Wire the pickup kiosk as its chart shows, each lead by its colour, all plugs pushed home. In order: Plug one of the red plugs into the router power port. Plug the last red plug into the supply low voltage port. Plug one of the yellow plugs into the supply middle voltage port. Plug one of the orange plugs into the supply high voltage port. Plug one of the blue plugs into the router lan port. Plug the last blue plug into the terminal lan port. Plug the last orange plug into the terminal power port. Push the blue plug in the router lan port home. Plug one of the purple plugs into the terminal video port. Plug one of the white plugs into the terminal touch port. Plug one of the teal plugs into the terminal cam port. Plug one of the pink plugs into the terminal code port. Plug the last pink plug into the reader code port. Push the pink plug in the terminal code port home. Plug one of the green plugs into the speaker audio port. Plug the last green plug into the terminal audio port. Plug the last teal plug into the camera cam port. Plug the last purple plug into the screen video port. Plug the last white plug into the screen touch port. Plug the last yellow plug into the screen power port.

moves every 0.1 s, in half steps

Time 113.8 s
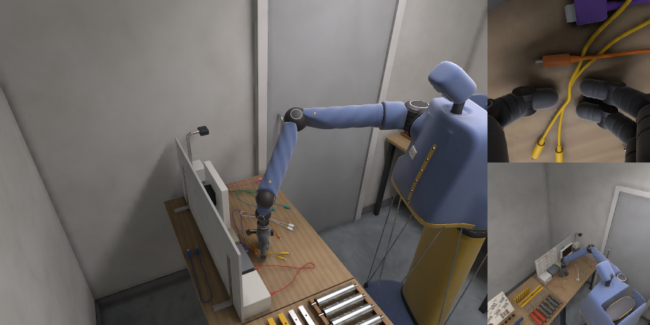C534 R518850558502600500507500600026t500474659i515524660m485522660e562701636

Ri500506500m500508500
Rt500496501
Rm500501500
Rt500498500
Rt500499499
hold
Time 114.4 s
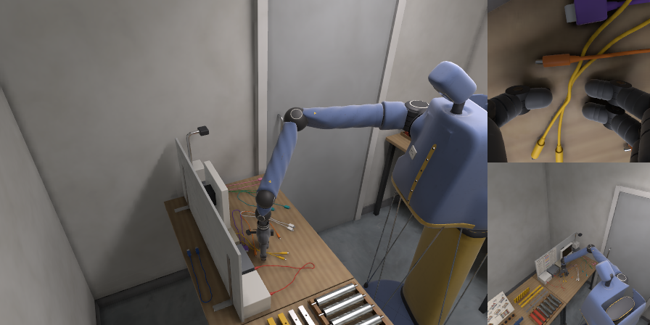C534 R518850558502600500507500600035t500469658i515527660m485527660e562701636

Rt500501499
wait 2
R501484499t500501500
R503466500
R515448511500490500500
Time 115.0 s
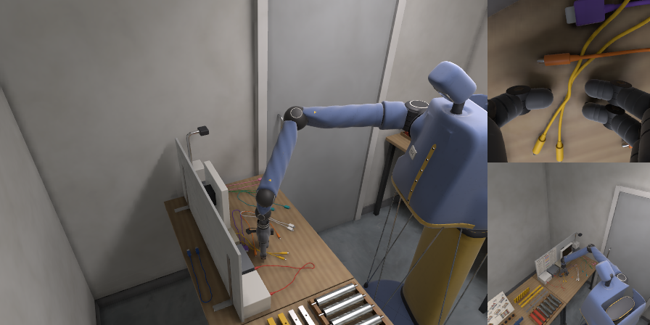C534 R518847558502600500507500600034t500471658i515527660m485527660e562699637

R531440526500478497500
R540446537500466497500e506442535
R543458539501458496500e507446531
R544470541501456496500
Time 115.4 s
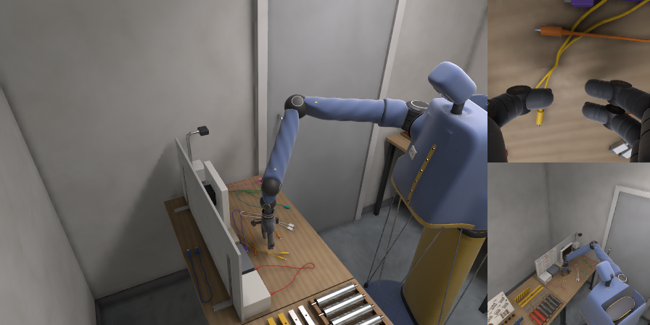C534 R525836565502600501484500599034t500471658i515527660m485527660e563687645

R543476539500460494500
R534480531501470496500
R525486523501482496500
R516492509500492497500
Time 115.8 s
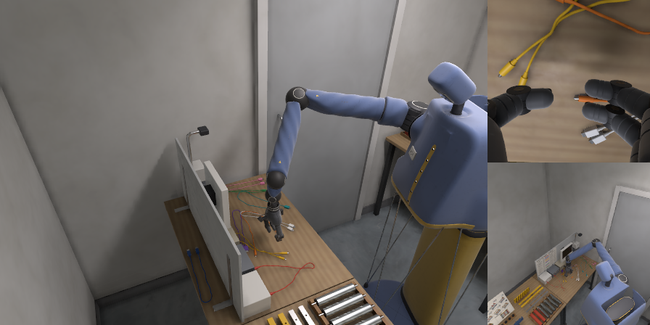C534 R532833572504600502462500593034t500471658i515527660m485527660e565680651

hold
R503496500
hold
Rt500501500i500498500m500498500
R507496487t500505500i500495500m500495500
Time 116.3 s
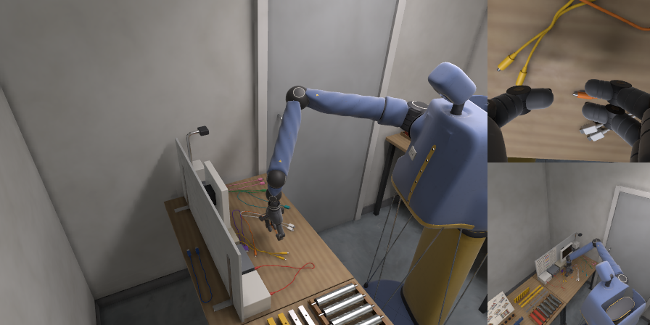C534 R533832573505600501461501592034t500471658i515527660m485527660e565680652

R514498470501502501500i500495500
R522498452501518501500i500495500m500495500
R527498444501538501500t500503500i500496500m500496500
R530500444500546503500
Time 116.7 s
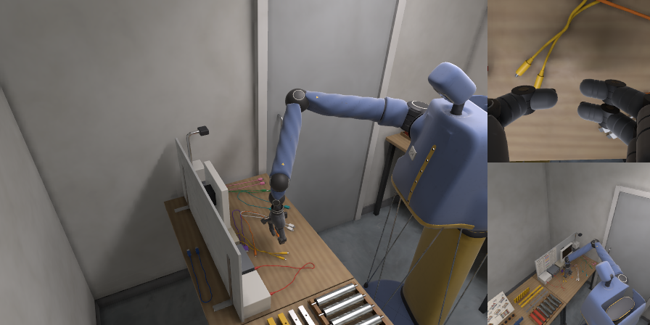C534 R536832564505600501475500597023t500476658i515521660m485521660e564682647

R528500449502546504500t500503500
R522498458500536503500t500500499i500498500m500499500
R517498470501522501500t500499500i500499500
R509498481500510500500t500501500m500499500
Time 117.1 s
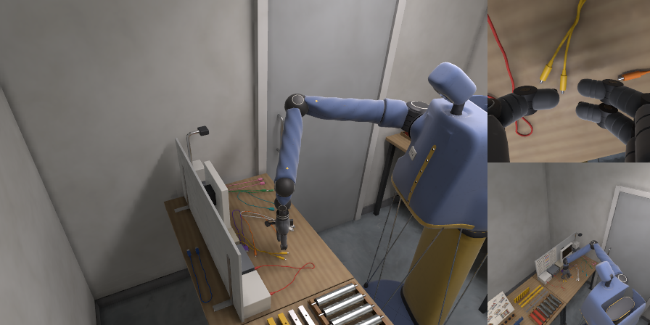C534 R541833556503600501501499600019t500477658i515519660m485520660e563687644

R504498490t500500501i500501500
Rt500502500
Rt500501500
Rt500501500
R503504500m500501500
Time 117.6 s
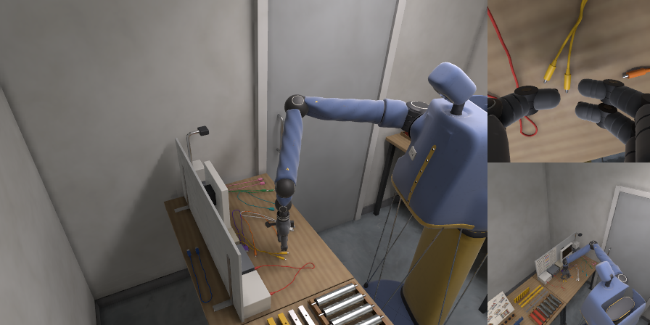C534 R541833555503600501502499600018t500479658i515520660m485519660e563687643

R501516499
R501534499499502501500
R501552499
R503558500e494542486
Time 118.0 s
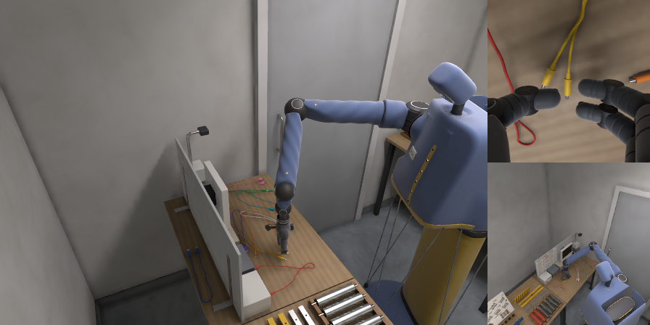C534 R541838555503600500503500600018t500479658i515520660m485520660e563693642

R501554499
R501540496
R501528499
R503512500
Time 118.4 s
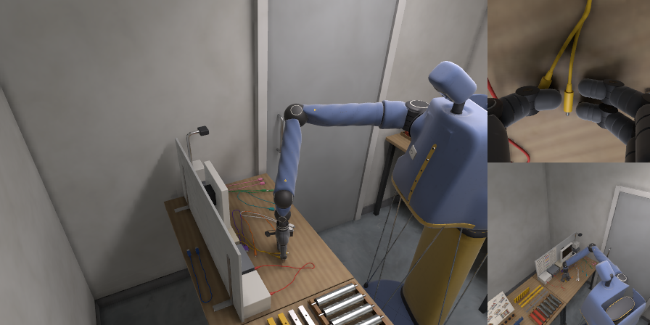C534 R541848554503600500503500600017t500481656i515520660m485520660e562698640

hold
Rt500498503
R503510500t500497504
Rt500498504i500498500m500499500
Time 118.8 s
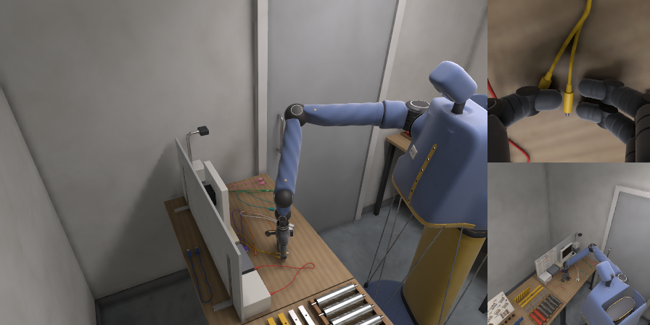C534 R541849554502600498503502600016t500481656i515520660m485520660e563699641

R501506501t500502503i500495500m500495500
R501502501t500502502i500495500
R503500500t500503502i500495500m500495500
Rt500502502i500495500m500495500
